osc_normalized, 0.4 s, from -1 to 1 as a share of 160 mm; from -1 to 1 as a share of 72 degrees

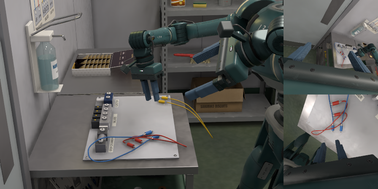R 451 -87 168, -18 10 -98, 71 -67 -20, 28. L 393 444 447, 73 -44 -53, -27 -89 37, 110. Base. Camera 554 1345 795, -4 -92 -39, -100 6 -3

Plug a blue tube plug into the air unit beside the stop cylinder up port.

[0.138, -0.055, -0.451, -0.219, 0.069, -0.102, 0.49, 0.000, 0.000, 0.000, 0.000, 0.000, 0.000, -1.00, 0.000, 0.000, 0.000]
